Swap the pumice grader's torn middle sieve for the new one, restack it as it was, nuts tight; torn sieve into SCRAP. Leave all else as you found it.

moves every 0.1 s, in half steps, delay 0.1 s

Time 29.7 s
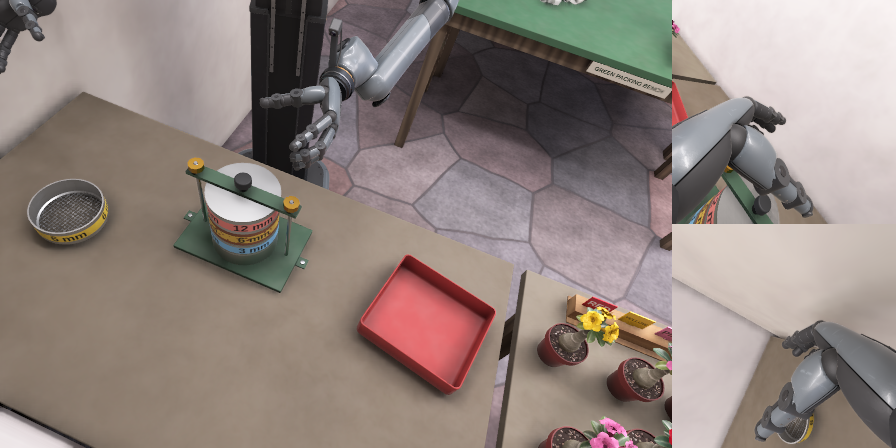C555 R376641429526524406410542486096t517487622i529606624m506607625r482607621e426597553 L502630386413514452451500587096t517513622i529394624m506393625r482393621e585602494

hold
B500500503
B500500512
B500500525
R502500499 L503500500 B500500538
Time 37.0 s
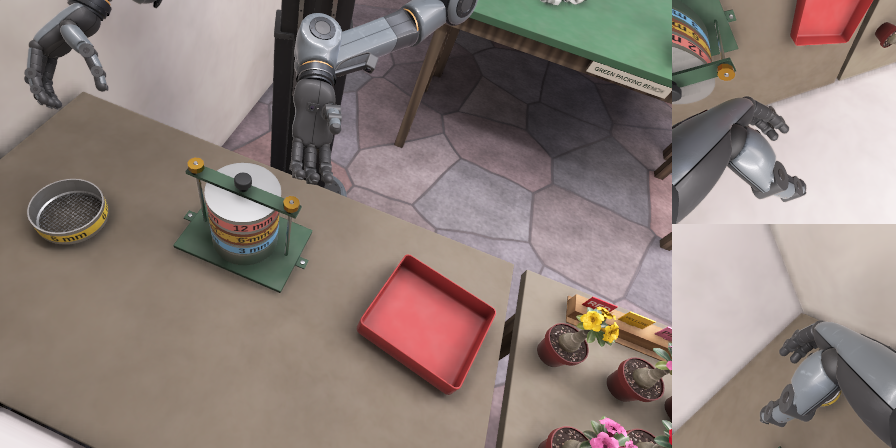C555 R418631395537556426407524472074t517502624i528591625m506592625r483592621e431590527 L520621365513471405515406531067t516495624i527411625m506411625r484410621e580611473

R553470483525482521500 L487484503526484549500e503492459
R553468483523480523500 L488482502529484549500e502490460
R553470483523480523500 L488482502530486548500e498490466
R552470485526482523500 L487480503532486546500e500488462
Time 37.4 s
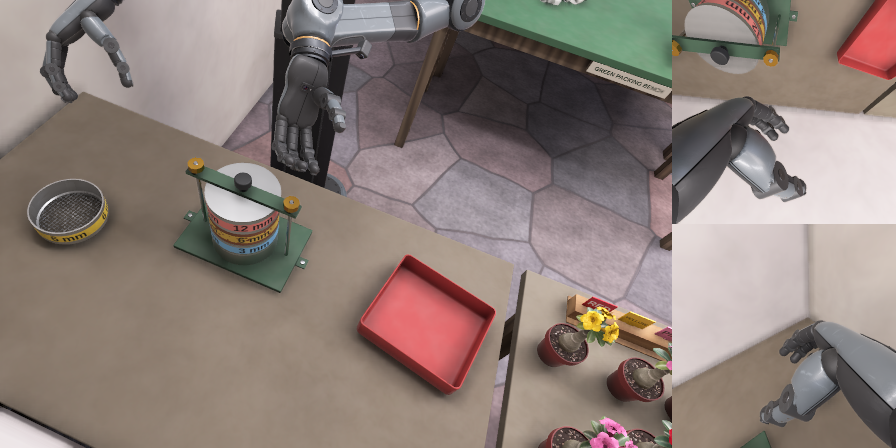C555 R430625392535574443409514461074t517502624i528591625m506592625r483592621e418587519 L517618366531498405547413517067t516495624i527411625m506411625r484410621e580609464

R552468485526482523500 L488480502536486545500e499488460
R552468482525480521500 L490482500538486544500e499486463
R552470482525480521500 L490482500539488543500e499484463
R552470485525482521500 L490480500541490539500e496484463
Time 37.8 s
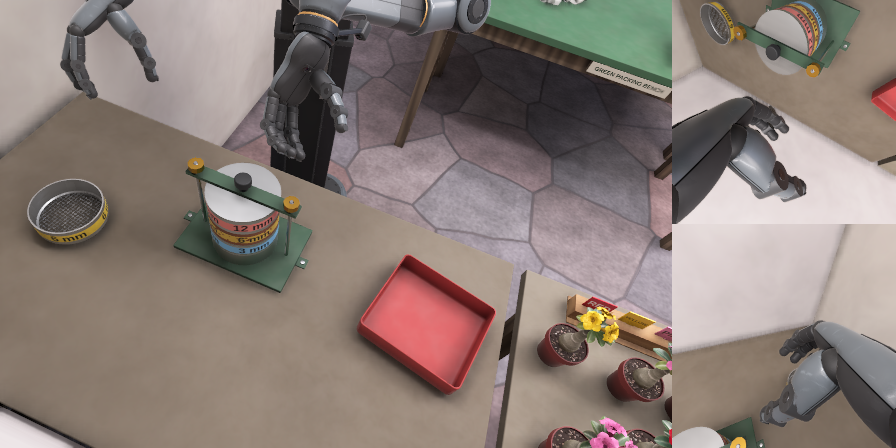C555 R441618389528589463413506451074t517502624i528591625m506592625r483592621e409587502 L515615367536535413573432503067t516495624i527411625m506411625r484410621e581606456

R552470485524482524500 L490480500543490538500e499482460
R553470483524482524500 L490480500546490535500e502476455
R553470483525482521500 L492480499547492534500e498476458
R553472483525482521500 L492482496550494531500e495476458
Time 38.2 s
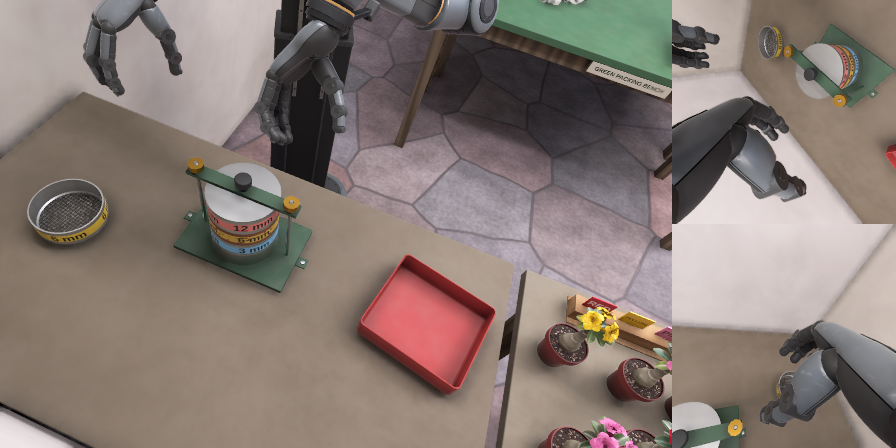C555 R452612386514597482420501440074t517502624i528591625m506592625r483592621e407589479 L512612367527569433590456491067t516495624i527411625m506411625r484410621e581602447

R550474486523482520500 L492482496552496527500e492474458
R543478486517486515500e506474414 L492482496553498525500e494468454
R527486492513492510500e480446429 L490482497554500523500e497462451
R508492497507496505500e480456462 L490484497553502519500e500456449
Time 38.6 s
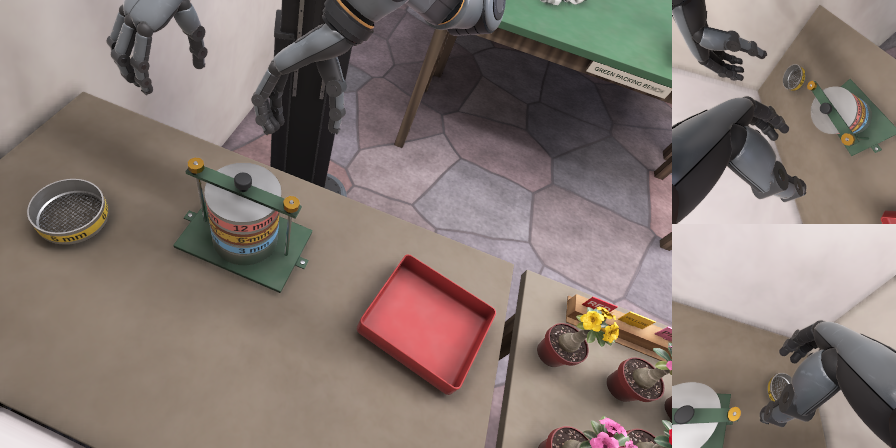C555 R462607384501600498428499431074t517502624i528591625m506592625r483592621e411587458 L510609367511594466597482482067t516495624i527411625m506411625r484410621e580596438

L490486497547502514500e495460455
L492490499536502510500e492470468
R500500503 L496494501523502507500e495480481
hold
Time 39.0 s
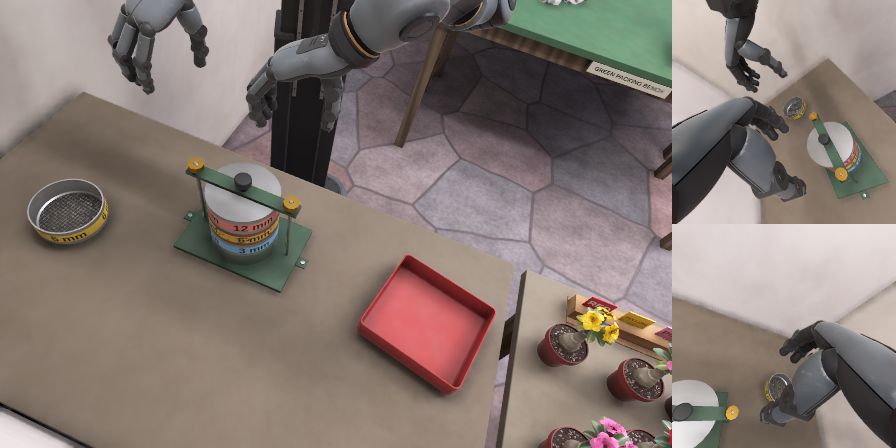C555 R462607384500600500429500430074t517502624i528591625m506592625r483592621e408582453 L508607368501600498597499477067t516495624i527411625m506411625r484410621e579587428

hold
L501500502500500500500
hold
hold
R500508500e500506497 L497508500e502506499
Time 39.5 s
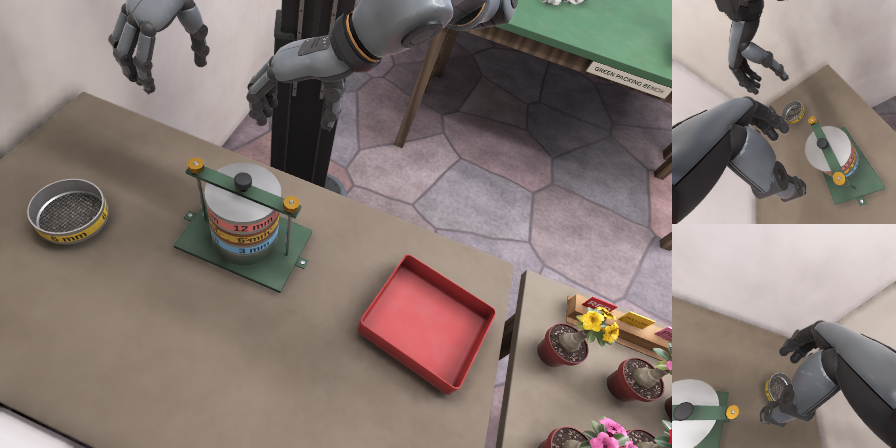C555 R462607384500600500429500430074t517502624i528591625m506592625r483592621e408582453 L508607368500600500597500477067t516495624i527411625m506411625r484410621e579586427

R500518500e500518497 L500520500e502518499
R500530500e502532499 L502532499e500532500
R500542500e501540502 L500542500e500540500
R500552500e500544503 L500550500e500544503
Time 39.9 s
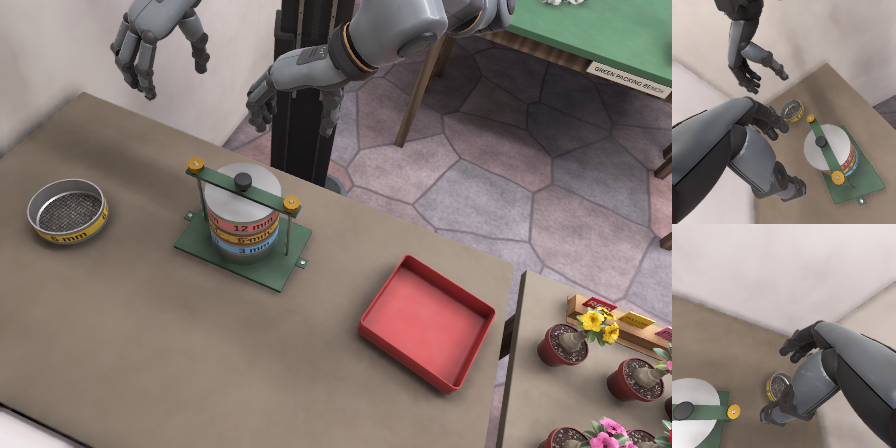C555 R462611384500600500429500430074t517502624i528591625m506592625r483592621e408586453 L508611368500600500597500477067t516495624i527411625m506411625r484410621e579590427

R500550500e501542502 L500550500e500544503
R500542500e500540500 L500542500e500540500
R501538502500500500500e502540499 L501538502e500540500
R501538502e502540499 L501538502e500540500
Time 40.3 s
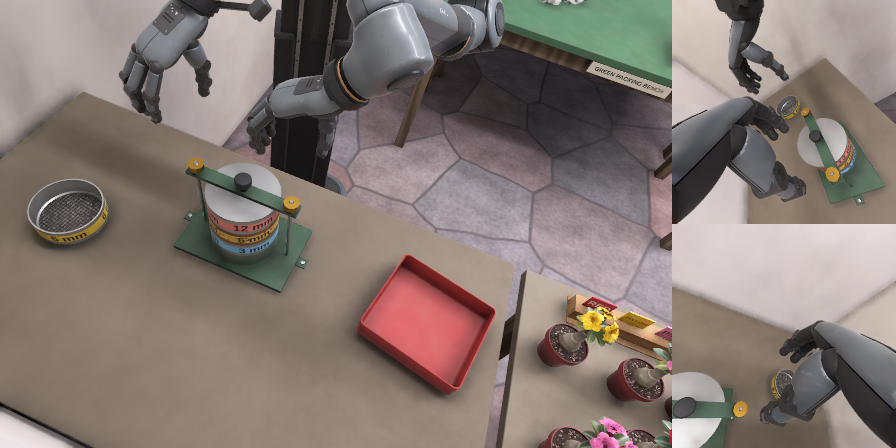C555 R462622384500600500429500430074t517502624i528591625m506592625r483592621e408595453 L508622368500600500597500477067t516495624i527411625m506411625r484410621e579600427

R500538500e500540500 L500540500e500540500
R500538500e500540500 L500538500e499538498
R500538500e500538500 L500536500e499538498
R500538500e500538500 L500538500e500538500
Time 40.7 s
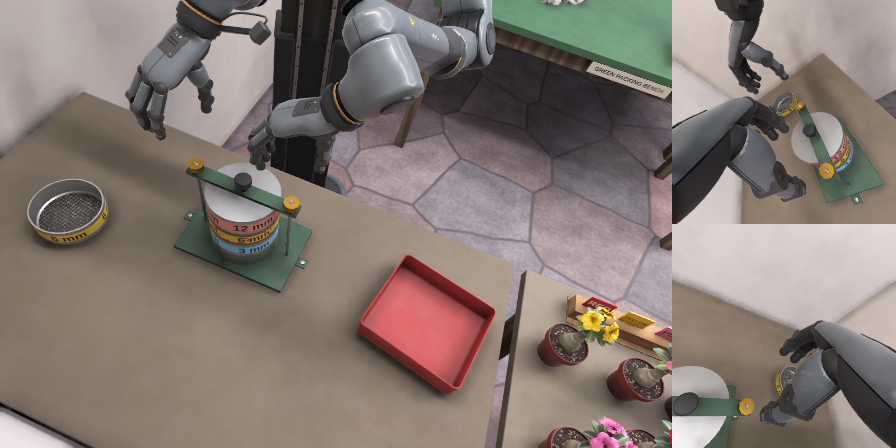C555 R462630384500600500429500430074t517502624i528591625m506592625r483592621e408604453 L508631368500600500597500477067t516495624i527411625m506411625r484410621e579609427

R500536500e499538498 L500538500e500538500
R500538500e499540498 L500538500e500540500
R500536500e500540497 L500534500e500540497
R500528500e501538494 L500528500e499536496
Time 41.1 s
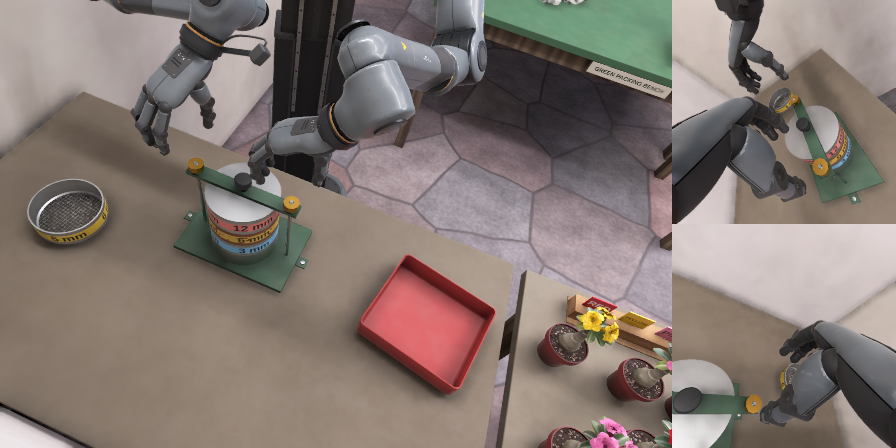C555 R462639384500600500429500430074t517502624i528591625m506592625r483592621e408613453 L508639368500600500597500477067t516495624i527411625m506411625r484410621e579617427

R500514500e502524496 L501516502e500522497
L501504502
hold
hold
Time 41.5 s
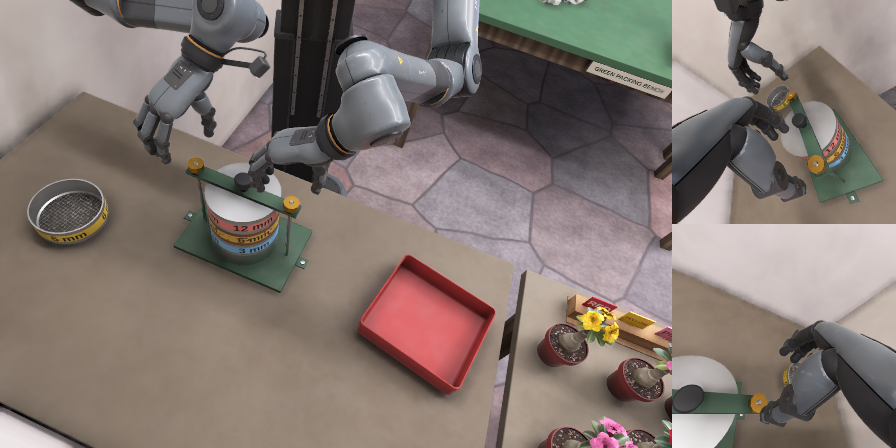C555 R462643384500600500429500430074t517502624i528591625m506592625r483592621e408618453 L508643368500600500597500477067t516495624i527411625m506411625r484410621e579623427

hold
hold
R502514503t500502500i500496500m500495500r500495500 L500514503t500495500i500503500m500505500r500505500
R505528509 L502528506
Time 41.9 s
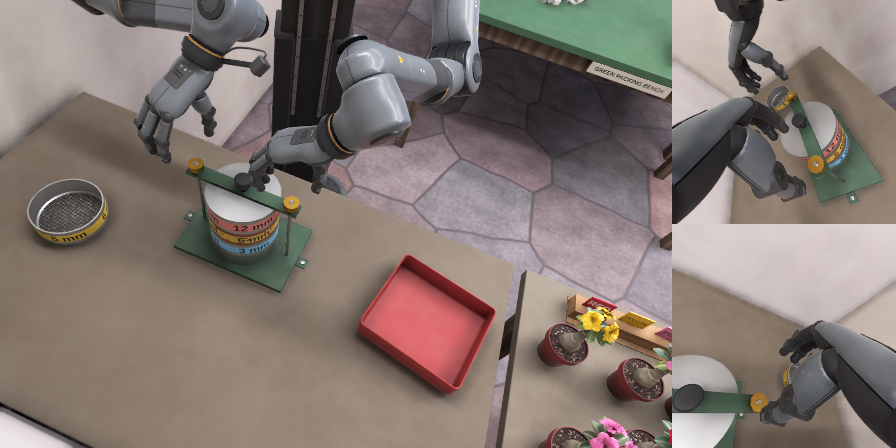C555 R462643384500600500429500430074t517502624i528591625m506592625r483592621e408618453 L508643368500600500597500477067t516495624i527411625m506411625r484410621e579622427

R507546515t500502500m500495500r500495500 L505546509500502500500t500495500i500503500m500505500r500505500
R508560517500502500500t500502500i500496500m500495500r500495500 L504560512t500496500i500503500m500505500r500505500
R506564513t500502500m500495500r500495500 L505564509t500496500i500503500m500505500r500505500
R503558508t500502500i500496500m500495500r500495500e500506513 L502556506t500496500i500503500m500505500r500505500
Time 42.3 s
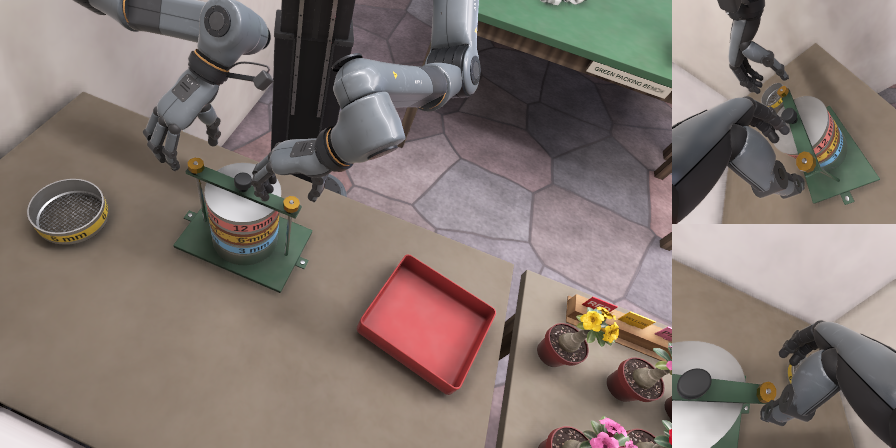C555 R464652387500600500428500430066t517504624i527587625m506586625r484586621e409621456 L509652370500600500597500476057t517490624i527415625m506417625r484416621e580626430

R502542503t500502500i500496500m500495500r500495500 L501540502t500496500i500504500m500505500r500505500
R501526502t500502500i500496500m500495500r500495500 L500524500t500496500i500504500m500505500r500505500
R500512500t500503500i500496500m500495500r500495500 L501512502t500496500i500504500m500505500r500505500
Ri500495500m500495500r500495500 Lt500496500i500505500m500505500r500505500
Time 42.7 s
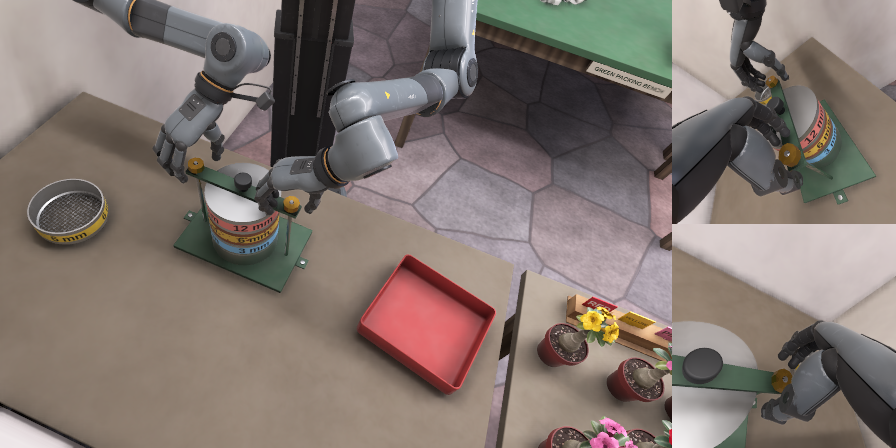C555 R464662388500600500428500431059t517506624i527582625m506580625r484580621e409622458 L509662370500600500597500476047t517485624i527419625m506423625r485423621e580628433

Rt499503500i500495500m500495500r500495500 L500498500t500496500i500505500m500505500r500505500
Rt499503500i500495500m500495500r500495500 Lt500496500i499506500m500505500r500505500
Rt500504500i499494500m500495500r500495500 Lt500496500i499506500m500505500r500505500
Ri499494500m500495500r500495500 Lt500496500i499506500m500505500r500505500
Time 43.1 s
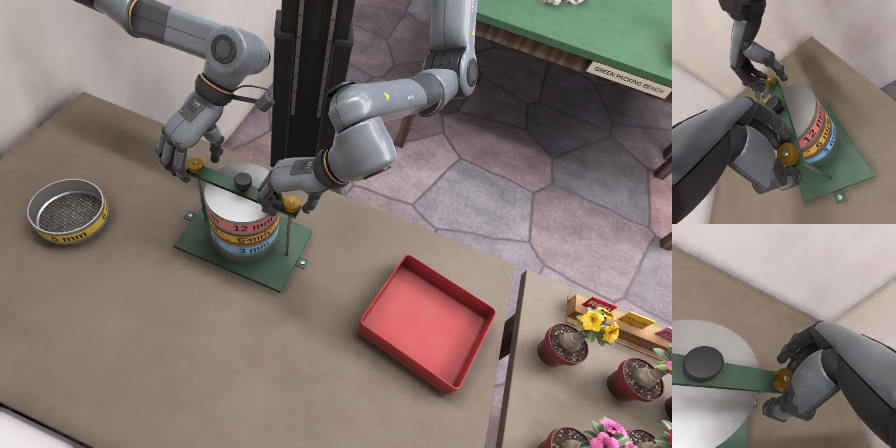C555 R464662388500600500428500431050t517509624i526576625m506574625r485574621e409622459 L509662371500600500597500476037t517481624i526425625m506429625r485429621e580628433

Rt500504500i499494500m500495500r500495500 Lt500496500i499507500m500505500r500505500
Rt500505500i499494500m500495500r500495500 Lt500496500i499507500m500505500r500505500
Rt500506500i499494500m500495500r500495500 Lt500495500i499507500m500505500r500505500
Rt500507500i499493500m500500499r500495500 L500500500500496500500t500495500m500500499r500505500
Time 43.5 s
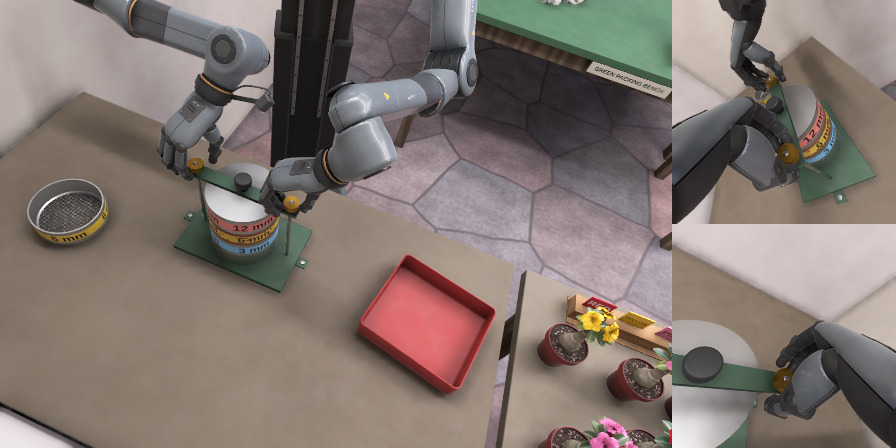C555 R464662388500600500428500431039t517514624i526569625m506568625r486568621e409622459 L509662371500600500597500476026t517476624i525433625m506435625r486435621e580628433

Rt500507500i499493500m500501500r500495500 L500500500500472500500t501493498i500506498m500503498r500505500
R501500502t500507500i499493500r500495500 L503502500500446500500t502477493i499514495m500507497
Rt500507499i500498499r500495500 L503500500501436502500t504465486i498521492m500511496
R501500502500496500500t500507500i500499499r500495500 L502500499500434500500t505468487i498520492r500501500
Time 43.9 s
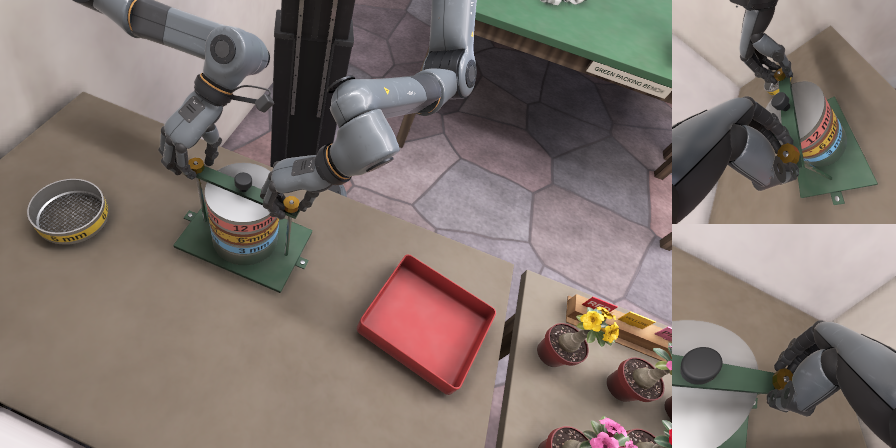C555 R464662388500600500428500431028t517522624i525563626m506568625r486562621e409622459 L509662371500600500600500496021t515474623i525435625m506436624r486441621e582632437

R501502502500472500500t500507500r500495500 L500500497500434500500t507471489i498519493e491532550
R500500500500446500500t500507499i499492498m500497499r500499500 L500500497500434500500t508468487i498521492m500512496e497524541
R497500500500436500500t501518494i499485495m500493497 L500500497500434500500t508465484i498523490m500513495e504516530
R499500498500434500500t502529488i498479492m500491496 L500500497500438500500t507463483i498525490
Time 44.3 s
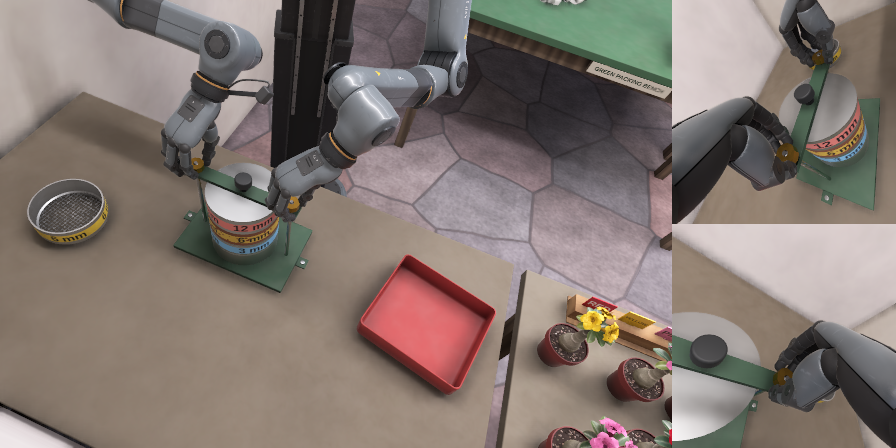C555 R465662388500600500444500417022t518527624i525563625m506568625r487557621e404616461 L509662371500600500589500545019t515472623i525435625m506436624r486442621e582638448

R499500498502434499500t502536484i498476490m500490496 L500500497500462500500t507463483
R499500498502434499500t502538482i498475489
R498500497500434500500e467422516
R499500496500436500500i498473488
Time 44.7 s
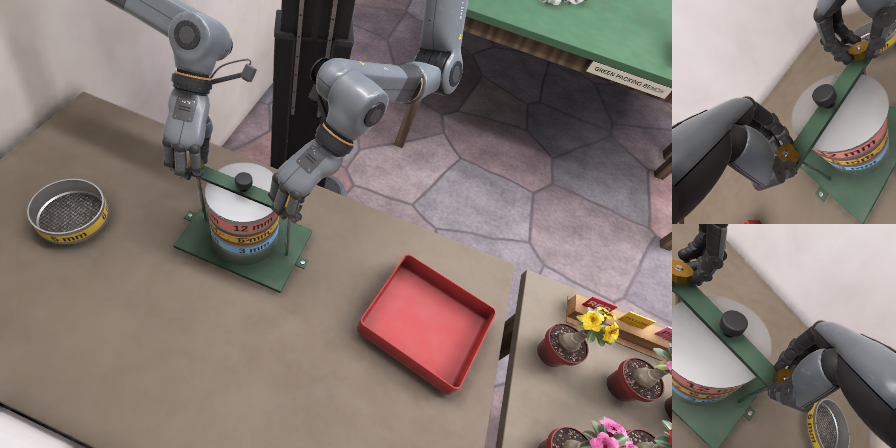C555 R464662388500600500490500400018t521529623i525563625m506564623r486558621e394602467 L509662371499600500572501570019t515472623i525436625m506436624r486442621e580641452

R502500496502458499500t496537482
Rm500495498
hold
Rt492538481
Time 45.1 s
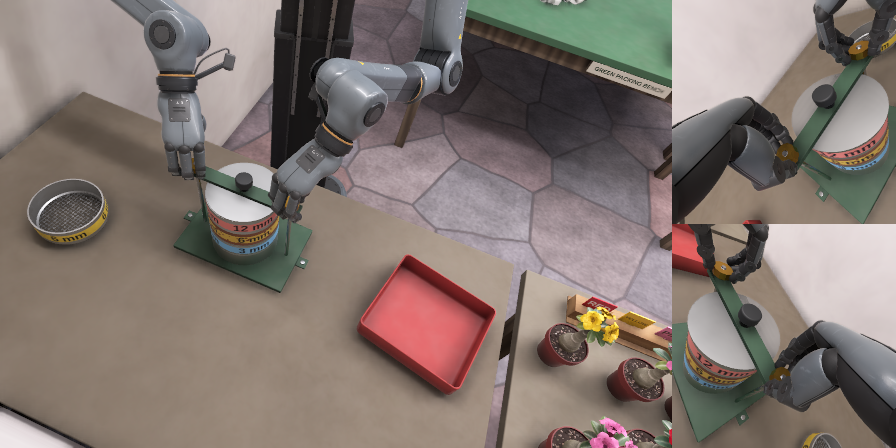C555 R464662388499600500518500402019t526529623i525566626m506562623r486558621e391593468 L509662371499600500572500570019t515472623i525436625m506436624r486442621e580641452

Rt496530488i498477492m500497499 Lt506471489i498519493m500510496
R502500499t497511497i499492498m500499499 L502500499t502490497i499507498m500503499
R500500500t502500500i500501500m500500499 Lt500501500i500499500m500499500r500499500
R500498500502494499500t501499500i500501500m500501500r500502500 L496502495t500501500i500499500m500499500r500498500e504494489
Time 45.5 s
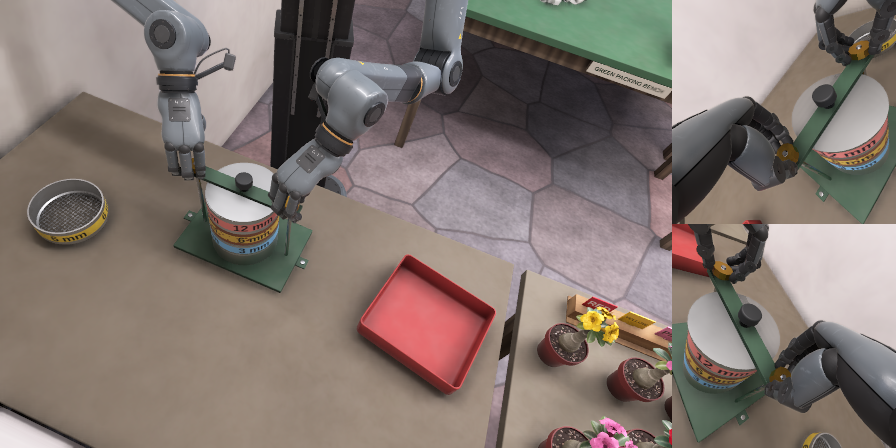C555 R463662388499600500518500402021t524528623i525566627m506563623r486558621e391593469 L509662371499600500572501570020t516472623i525435625m506436625r486442621e581641452

Rt501499500i500502500m500501500r500503500 L489500493502500499500t500501500i500498500m500498500r500497500e505490481
R504496499t500498500i500503500m500502500r500504500 L473500496t500500499i500497500m500497500r500497500e501488476
R506494498t499495500i501506499m500506500r499507500 L458502498t500502499i501495500m500494500r499493500e490488475
R504492499t495491500i501511498m500512501r499513500 L453500489t502503500i501491500m500490500r499486500e487484467
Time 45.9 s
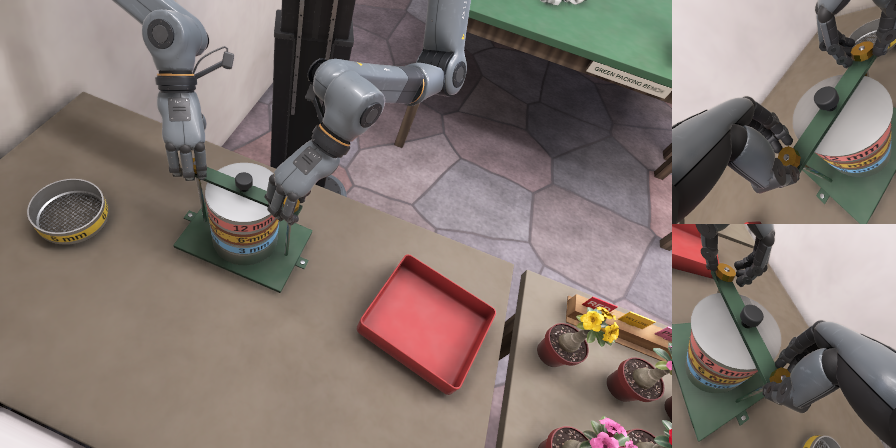C555 R464662388499600500520500402025t526526624i525569627m506565623r486560621e390591468 L507662370500600500572500570031t514481624i525433625m506434625r486439621e581639449

R499494498500506500500t494488500i501512498m500516501r498517500 L456500474t503500500i501490500m500490500r499488500e490476459
R498498497500538500500t494491500i501507499m500511501r499514500 L476502460t502495500r499489500e495476461
R499502496500570500500t496495500m500504501 L502502455t499493499
R505502496500586500500t497499500 L530502464t495493499
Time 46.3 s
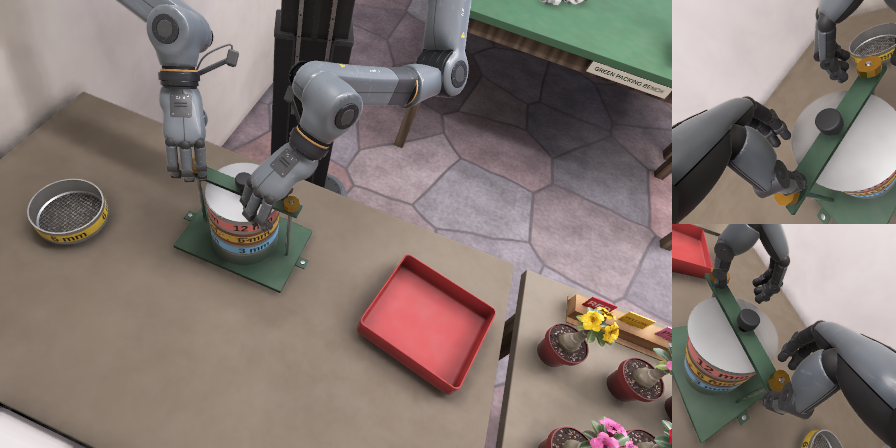C555 R464660389500600500509500400049t520515624i527581625m506580624r485577621e391595468 L499662366500600501572500570050t522490624i526423625m506423625r485425621e579635441

R508500497500588500500i500499500e554594462 L547504478
R507498499500588503500e565588453 L548504503t494503500
R504498502500582503500 L540504524t495508501
R504498505500552503500 L517502540t498509502
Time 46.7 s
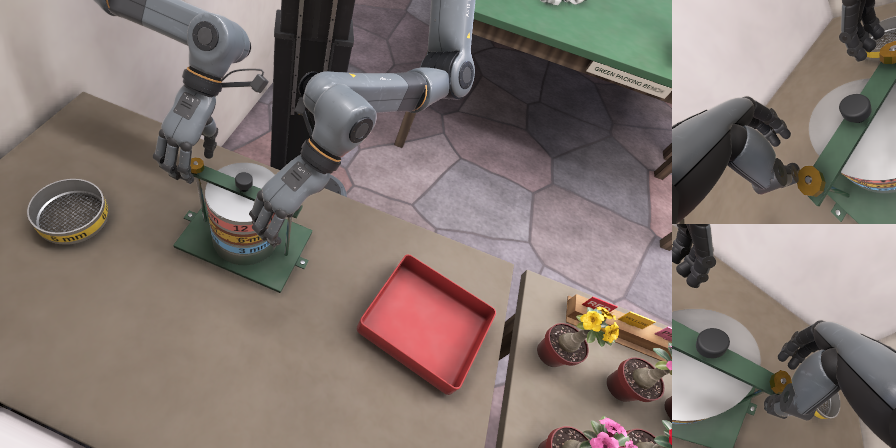C555 R465661388501600500446501416050t517513624i527580625m506580625r484580621e402615461 L505662361500600500572500570037t516476622i526422625m506422625r485422621e583634441

L495502545t500509502
R495500504500504500500 L473500534t501506501
L461500515t502503500
L459500494t503501500
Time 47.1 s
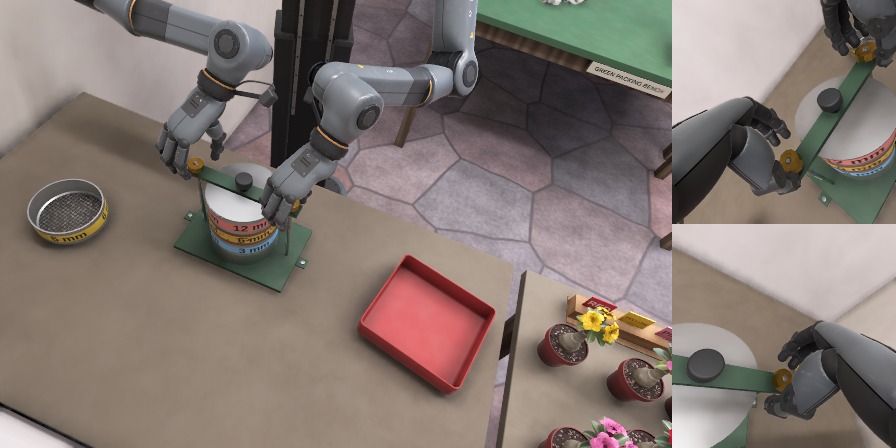C555 R465660388500600500428500430050t517513624i527580625m506580625r484580621e409621458 L506662369500600500572500570048t513487624i526422625m506422625r485422621e585636446

L469500476t503497500
L486500463t502493500
L506500457t499490500
L529500462t495491500
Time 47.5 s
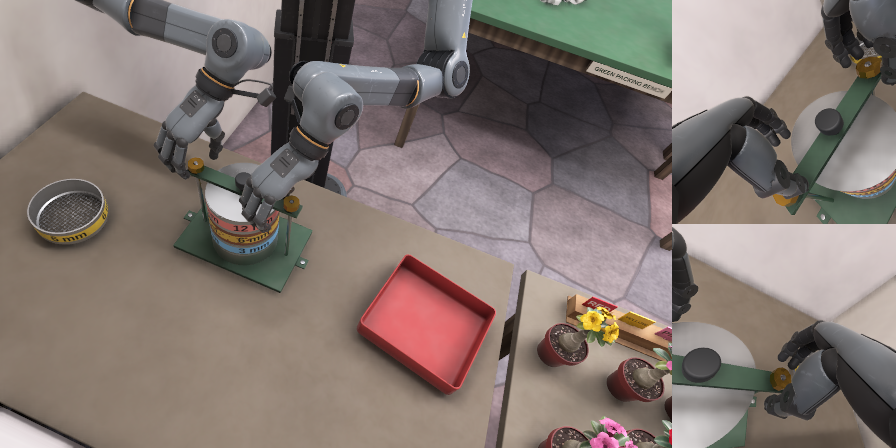C555 R465660389500600500428500431050t517514624i527580625m506580625r484580621e409621458 L499662366500600501572500570053t522491624i526422625m506422625r485422621e579635441

L545502477t493496500
R506500498 L551504500t492502500
R507498499 L546504522t493508500
L523504538t496512501
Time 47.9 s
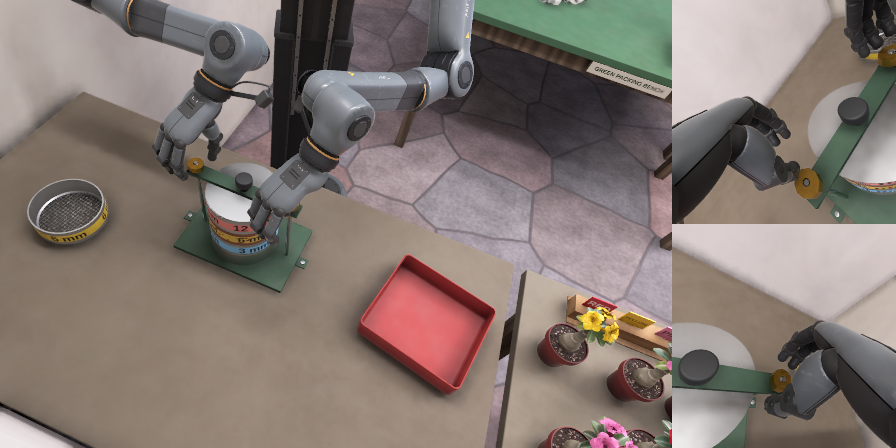C555 R464661388500600501428501431050t517514624i527580625m506580625r484580621e409621458 L505661361500600500572500570034t517473623i526422625m506422625r485422621e582634441

R498498504 L498502542t499512501
L475502533t502509500
L462502517t504506500
R497500500 L459500494
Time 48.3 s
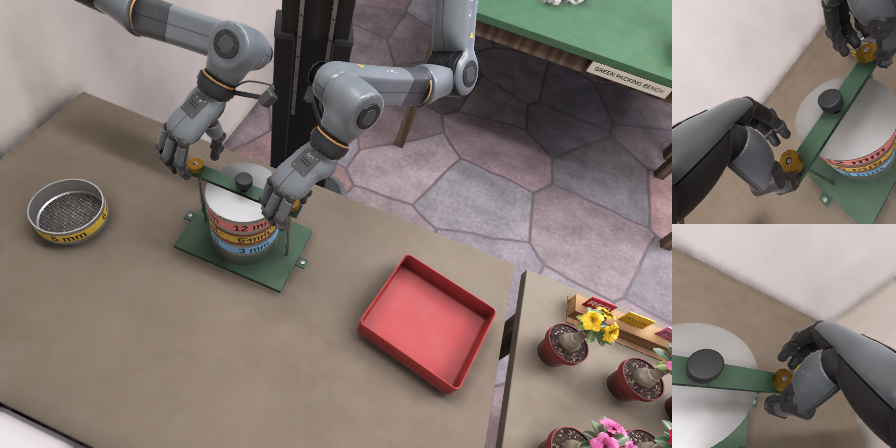C555 R465660388500600500428500430050t517514624i527580625m506580625r484580621e409621458 L506662369500600500572500570048t512487623i526422625m506422625r485422621e585636445

L469500476t504497500
L485498466t502492500
L505500458t499488500
R502502496 L529500462t496490500
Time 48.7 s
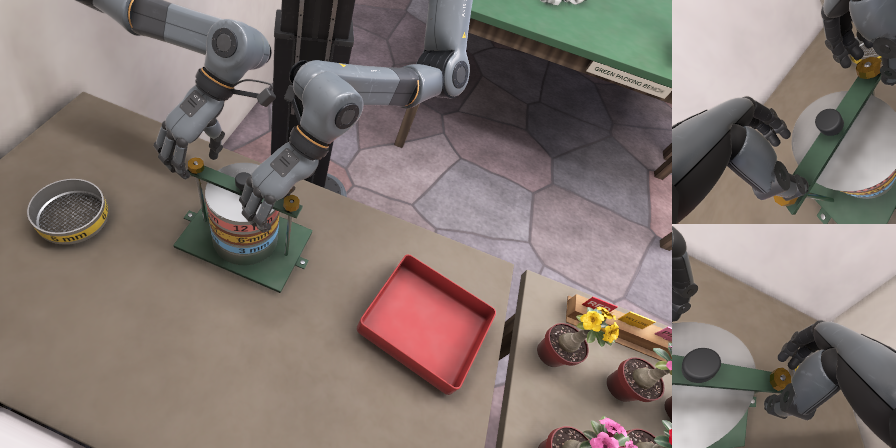C555 R465660389500600500428500431050t517514624i527580625m506580625r484580621e409621458 L499661366500600501572500570053t521492623i526422625m506422625r485422621e579635441

L547502473
L552504497t492502500
R507498499 L546506522t493508501
L525504539t495513501
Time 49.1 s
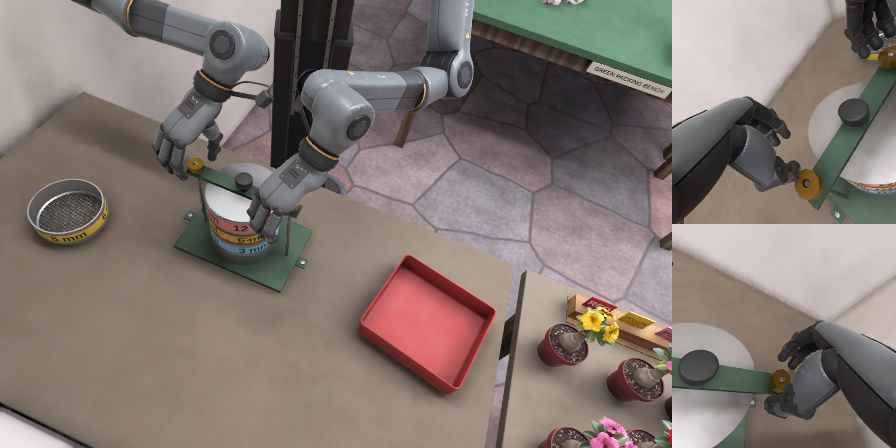C555 R464661388500600500428501431050t517514624i527580625m506580625r484580621e409621458 L504661361500600500572500570034t518473622i526422625m506422625r485422621e582634440

R499498506 L499502544t499513502
L475502536t501510501
L462502517t503506501
R496502498 L459500494t504502500
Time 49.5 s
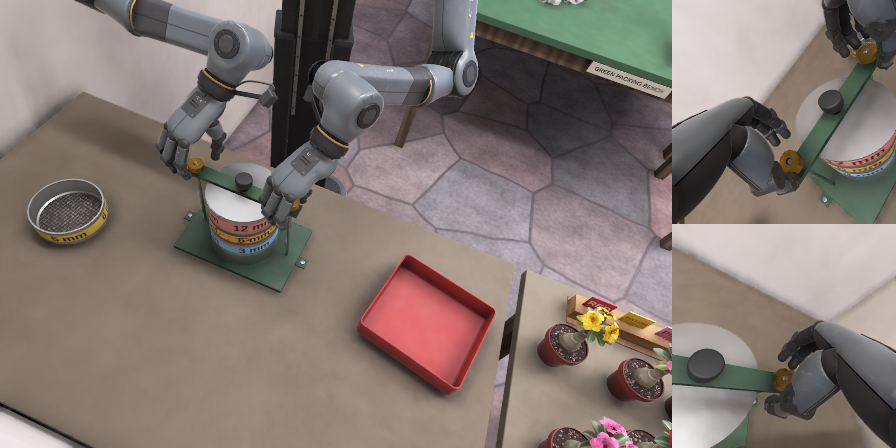C555 R465660388500600500428500430050t517514624i527580625m506580625r484580621e409621458 L506661369500600500572500570049t512487624i526422625m506422625r485422621e585636445

L470500475t504498500
L487500464t502493500
L508500458t499493500
L531502465t495493499
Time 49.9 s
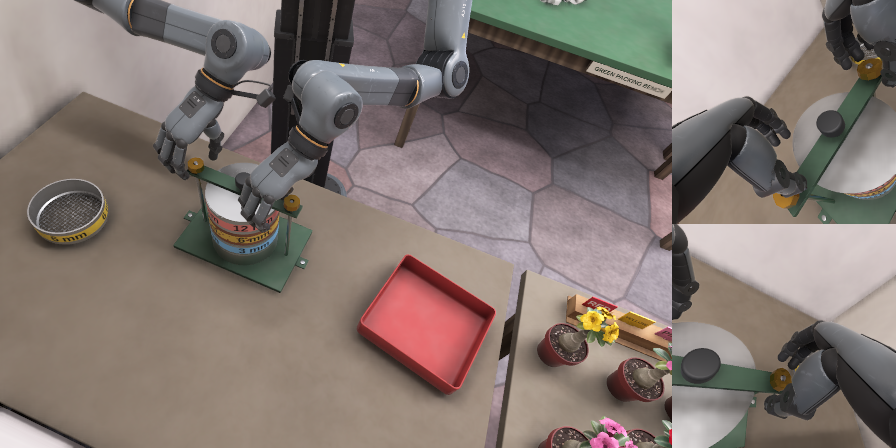C555 R465660388500600500428500431050t517514624i527580625m506580625r484580621e409621458 L498661366500600501572500570052t521491624i526422625m506422625r485422621e579635441

L548504477t493497499
R506498498 L550504501t494504500
L543502525t496508501
L521502539t498510501
